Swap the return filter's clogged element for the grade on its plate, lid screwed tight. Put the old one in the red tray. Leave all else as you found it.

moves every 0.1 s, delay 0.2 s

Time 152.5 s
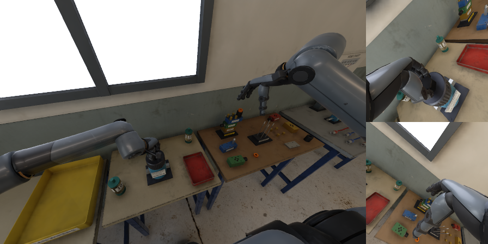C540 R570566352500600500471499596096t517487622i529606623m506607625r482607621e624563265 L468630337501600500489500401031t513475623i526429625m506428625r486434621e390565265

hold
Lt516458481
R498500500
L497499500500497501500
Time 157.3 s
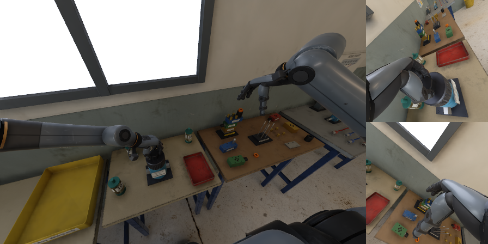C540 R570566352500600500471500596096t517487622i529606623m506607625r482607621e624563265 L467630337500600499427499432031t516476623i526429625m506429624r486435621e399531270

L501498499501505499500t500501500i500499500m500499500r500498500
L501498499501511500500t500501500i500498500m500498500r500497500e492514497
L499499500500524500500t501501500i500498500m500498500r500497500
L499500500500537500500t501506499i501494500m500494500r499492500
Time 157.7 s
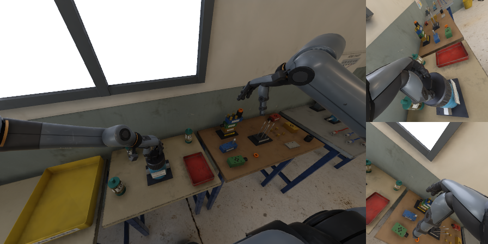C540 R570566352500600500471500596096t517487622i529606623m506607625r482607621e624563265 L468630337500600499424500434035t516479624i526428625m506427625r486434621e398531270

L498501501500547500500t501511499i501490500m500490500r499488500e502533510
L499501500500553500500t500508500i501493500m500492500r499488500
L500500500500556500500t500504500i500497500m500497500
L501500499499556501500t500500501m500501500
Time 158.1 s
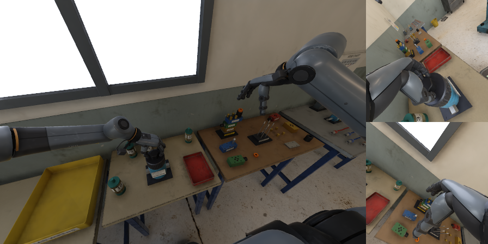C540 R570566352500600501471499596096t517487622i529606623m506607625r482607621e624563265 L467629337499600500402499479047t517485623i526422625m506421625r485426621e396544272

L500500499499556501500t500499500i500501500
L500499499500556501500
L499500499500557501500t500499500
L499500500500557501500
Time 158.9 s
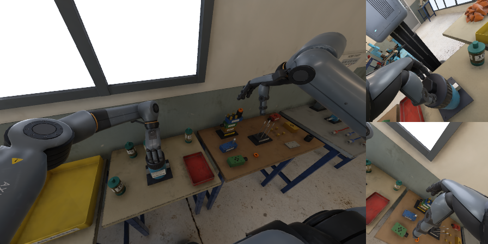C540 R570566352500600500471499596096t517487622i529606623m506607625r482607621e624563265 L467629336501600500490500599052t517488624i527419625m506419625r484419621e429553291

L499499501501556502500
L499500501500556501500
L499500501500557501500
L500499501500556501500
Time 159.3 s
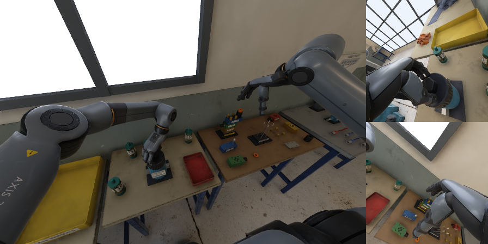C540 R570567352500600500471500596096t517487622i529606623m506607625r482607621e624563265 L467630337500600500567499574052t517488624i527419625m506419625r484419621e438545292

L501499500500555501500e494468491
L501499500500556500500
L500499500500556500500
L500499500500555500500
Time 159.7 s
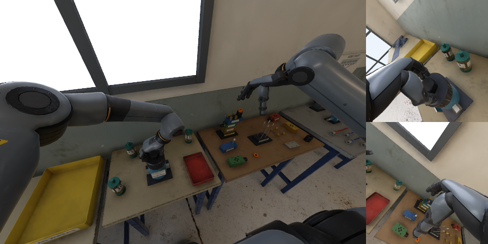C540 R570566352499600500471499596096t517487622i529606623m506607625r482607621e624563265 L467630337500600500600500498052t517488624i527419625m506419625r484419621e437532290

L500500500500555500500
L501500500500555500500e474481482
L501500499500556500500
L501500499500555500500
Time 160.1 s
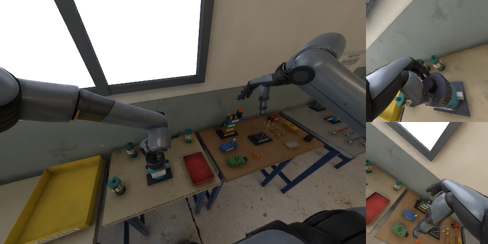C540 R570566352499600500471499596096t517487622i529606623m506607625r482607621e624563265 L467630337500600500566500425052t517488624i527419625m506419625r484419621e427521284

L500500499500550500500e479492485
L499501498500546500500e498486491
L501501499500539499500
L501499503501529499500e564471505
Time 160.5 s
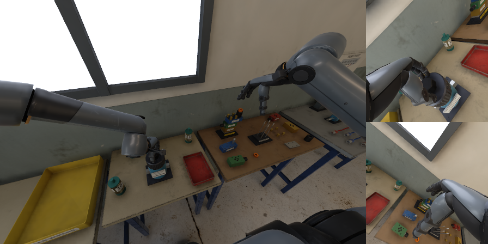C540 R570566352499600501471499596096t517487622i529606623m506607625r482607621e624563265 L468630337500600499490499400052t517488624i527419625m506419625r484419621e417516277

L500497505501522500500e561479505
L500498502500520500500e532494504
L500500500499521500500e509502504
L497500501500528500500e497507505
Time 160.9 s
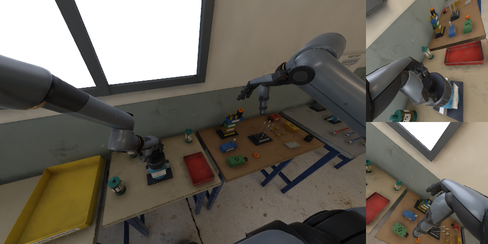C540 R570566352500600500471499596096t517487622i529606623m506607625r482607621e624563265 L468629337500600500445500417052t517488624i527419625m506419625r484419621e435506277

L498500500500541500500
L499501500500551500500
L501501500500555501500
L501501499500551501500
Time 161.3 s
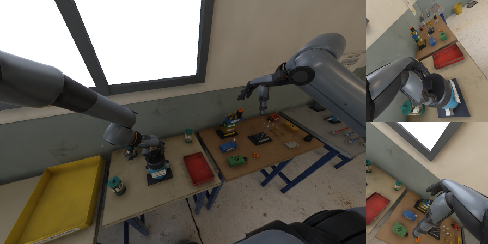C540 R570566352500600501471499596096t517487622i529606623m506607625r482607621e625563265 L468629337501600500414500449052t517488624i527419625m506419625r484419621e437510280

L500501499500541501500
L499501499500527500500
L499500499500512500500
hold
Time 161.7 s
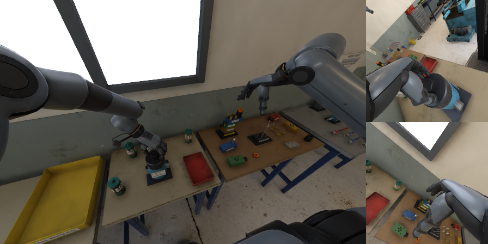C540 R570566352499600500471499596096t517487622i529606623m506607625r482607621e624563265 L467630336500600500402500521052t517488624i527419625m506419625r484419621e439519285

hold
hold
L500499501t500495500i500505500m500505500r500505500
L499499502499498499500t500490500i499511500m500511500r501511500
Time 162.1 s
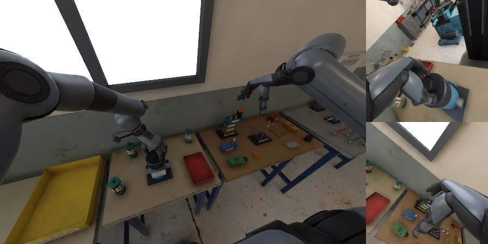C540 R570566352500600500471499596096t517487622i529606623m506607625r482607621e624563265 L467630336500600500405500531052t517488624i527419625m506419625r484419621e440521286

Lt500488500i499512500m500512500r501512500
Lt500489500i499512500m500512500r501512500
Lt500502500i500501500m500502500r501506500
Lt501485496i499509497m500504498r500504500
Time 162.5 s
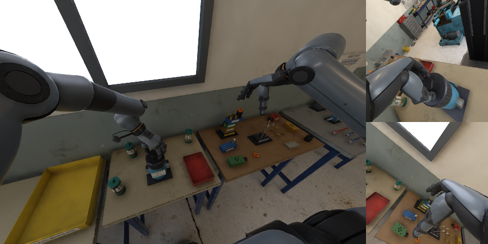C540 R570566352500600500471499596096t517487622i529606623m506607625r482607621e624563265 L467630337500600499404501529036t517480624i526428625m506428625r485428621e440521286

L499501500t503468489i499518494m500508496
Lt505456482i498524491m500512495
Lm500513495
L501500500501498500500t505458482i498527490m500516494r500502500
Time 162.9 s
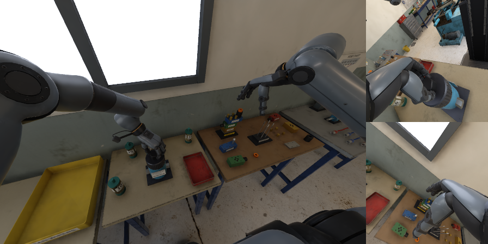C540 R570566352499600500471499596096t517487622i529606623m506607625r482607621e624563265 L467630337500600499404501529032t517479623i526431625m506430625r486435621e439522287

L501500500500489501500
L502500501500476500500e500487493
L502499501500461500500
L503499501500449500500
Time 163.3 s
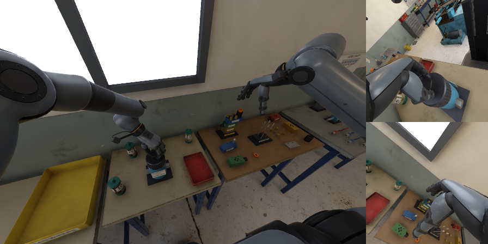C540 R570566352500600500471499596096t517487622i529606623m506607625r482607621e624563265 L467630337500600499403500523031t515477623i526431625m506429625r486437621e439520286

L502499501501444500500
L502499501501443500500t508457482i498525491m500516495e486480485
L501499502500444499500
L501499502500445499500
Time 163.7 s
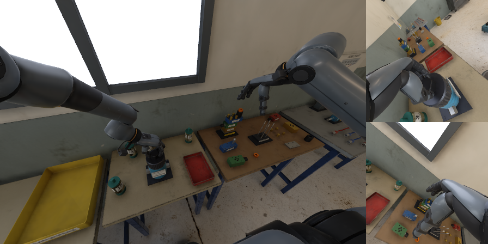C540 R570566352500600500471499596096t517487622i529606623m506607625r482607621e624563265 L468630337500600500411500455031t514477623i525431625m506429625r486437621e437510280

L501499501500446500500
L500499501500446500500e476518503
L499499501500445499500t510458482i498526491m500517494
L499499501500444500500
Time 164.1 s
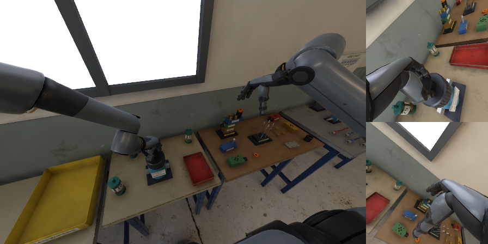C540 R570566352499600500471499596096t517487622i529606623m506607625r482607621e624563265 L468630337500600500472500404031t514477623i526431625m506429625r486437621e426510277

L498499500500443500500e528512516
R499500500 L498499499500444500500
L498499499500443500500
L498500499500443500500
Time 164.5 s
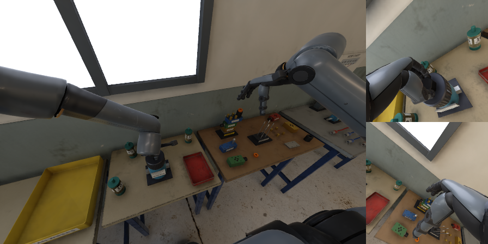C540 R570566352500600500471499596096t517487622i529606623m506607625r482607621e624563265 L467629337501600500553500415031t517477623i526430625m506429625r486437621e431516282

L498500498500444500500
L498500497500444500500
L498500497500444499500
L498500497500444499500
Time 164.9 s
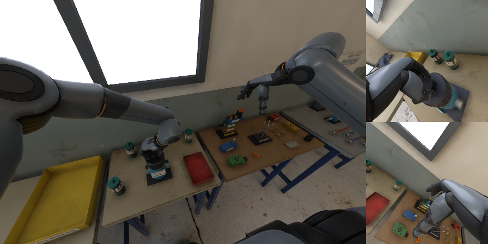C540 R570566352500600500471499596096t517487622i529606623m506607625r482607621e624563265 L467629337500600501599500484031t518477623i526430625m506429625r486437621e440526288

R500499498 L499500497500444499500
L499500496500444499500e495528505
L499500496500443499500t504458482i498527490m500515494e488524502
L500500496500443499500e482519500
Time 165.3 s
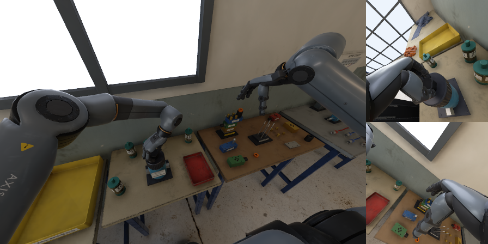C540 R570566352500600500471500596096t517487622i529606623m506607625r482607621e624563265 L467629337499600501577500564031t519477623i526431625m506430625r486437621e441540292

L500500496500443499500e473515497
R500498497 L500500496500443499500
L500500496500444499500
L501500497501443500500
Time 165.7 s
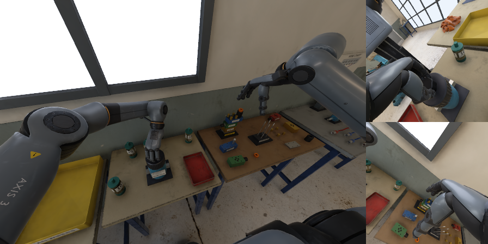C540 R570566352500600500471500596096t517487622i529606623m506607625r482607621e624563264 L467629337499600500503500600031t519478624i526431625m506430625r486437621e435548292

L501500497501443500500
L501500498501443499500e452487475
L501500498501443499500
L501500499501443499500
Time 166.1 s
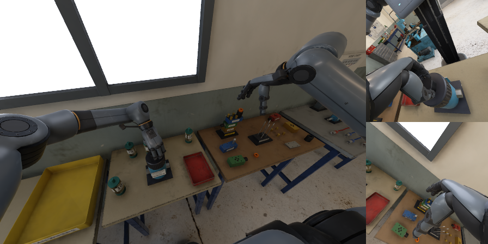C540 R570566352499600500471499596096t517487622i529606623m506607625r482607621e624563265 L467629337499600499427500568031t517478623i525432625m506430625r486437621e416548286

L501500499501452499500
L501500499501465500500
L501500500501480500500
hold
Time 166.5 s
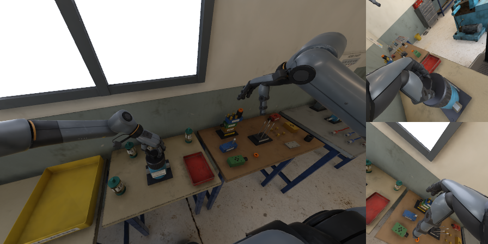C540 R570566352499600500471499596096t517487622i529606623m506607625r482607621e624563265 L468629337500600499400500495031t516478623i525431625m506429625r486437621e400541275

L500500499501499500500
hold
Lt505463486i498522492m500514495
Lt502484496i499510497m500506498
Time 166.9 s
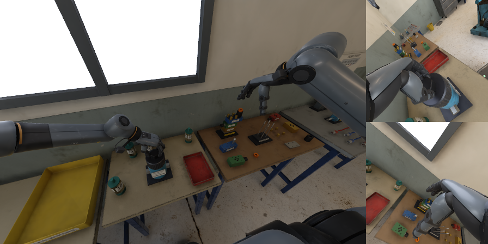C540 R570566352500600500471499596096t517487622i529606623m506607625r482607621e624563265 L468629337501600499403501477031t516478623i525431625m506429625r486437621e398539273

L500499500t500501500i500499500m500499500
L500499500500503500500t500501500i500499500r500499500
L500499501500508500500t500501500i500499500m500499500r500497500
L499500501500520501500t500501500i500498500m500498500r500496500
L499500500501534501500t500504500i500496500m500496500r499494500
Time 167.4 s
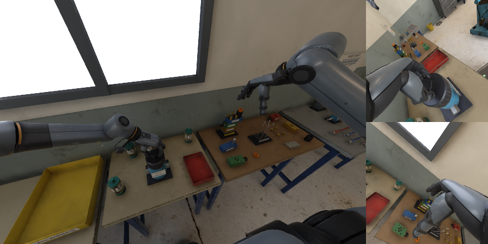C540 R570566352500600500471499596096t517487622i529606623m506607625r482607621e624563265 L468629337501600499402500479035t516480624i526429625m506428625r486437621e398539273

L499500500500546500500t500509500i501490500m500491500r499486500
L500500500499554500500t501508500m500491500r499486500e537514528
L500500500500557501500t501504500m500495500
L501500500500558501500m500499500
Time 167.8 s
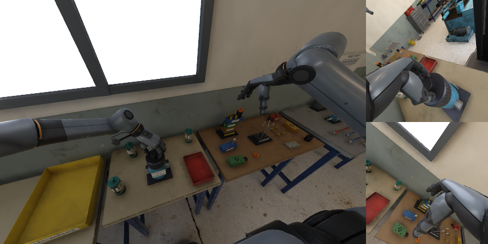C540 R570566352500600501471499596096t517487622i529606623m506607625r482607621e624563265 L467629337500600500403500525044t516484624i526424625m506423625r485429621e404545279

L500500499500559501500t500499500
L500499500500559501500
L500499500500559502500
L500500500500559502500
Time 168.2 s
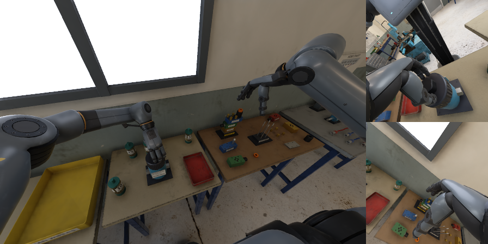C540 R570566352500600500471499596096t517487622i529606623m506607625r482607621e624563265 L467629336501600500457500590053t517488624i527419625m506418625r484419621e423550289

L499500501500558501500e529480503
L500499501501559501500
L500499500501559501500
L500499500500559501500
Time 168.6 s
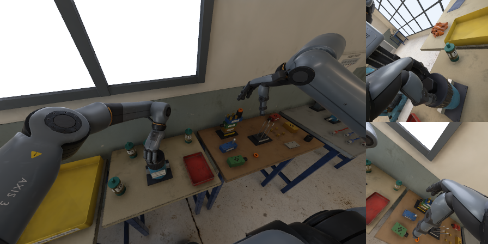C540 R570566352500600500471499596096t517487622i529606623m506607625r482607621e624563265 L467629337501600500541500591053t517488624i527419625m506418625r484419621e439546293

L500499501500558501500
L500499501501558501500
L501500500500558500500
L501500500500558500500
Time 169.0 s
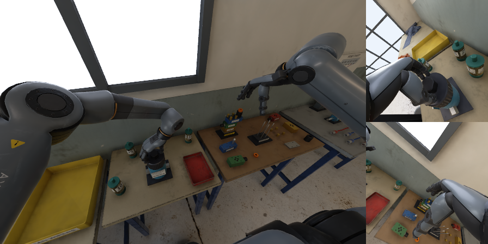C540 R570566352500600500471499596096t517487622i529606623m506607625r482607621e624563265 L467629337500600500597500526053t517488624i527419625m506418625r484419621e441533291

L501499500500558501500e484471485
L500499499500557501500
L500500499500558500500
L501500499500558500500e471485482
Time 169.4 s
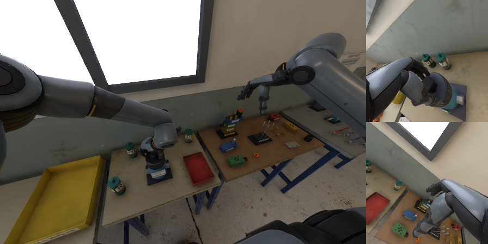C540 R570566352499600500471499596096t517487622i529606623m506607625r482607621e624563265 L467629337500600500581500442053t517488624i527419625m506418625r484419621e435520285

L500500499500558500500
L500500499500557500500e481490486
L500501500500553500500
L500500502500547500500
